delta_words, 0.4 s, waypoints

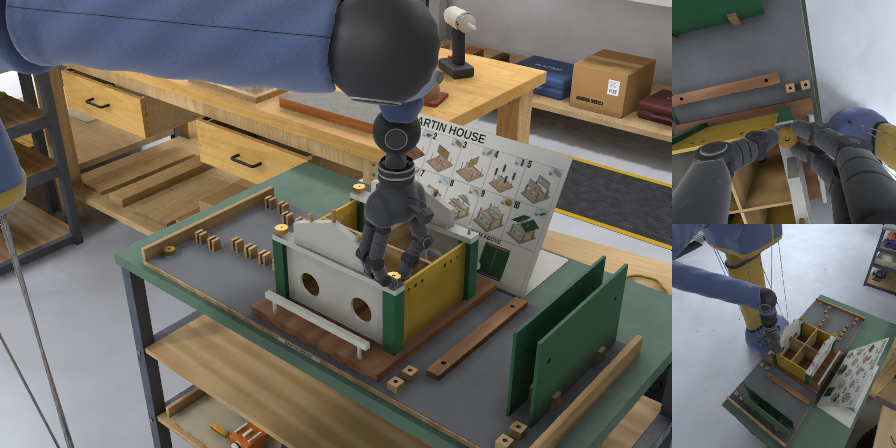R 81 772 1212, 0 100 -1, -85 0 -53, 14, tips 0 -18 175, 15 18 177, -15 19 178. Base. Camera 968, -1 49 87, 100 3 0

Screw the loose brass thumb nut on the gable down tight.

R up 1 away 1 ccw 5 open 6t500498500i500503500m500503500 B500500500
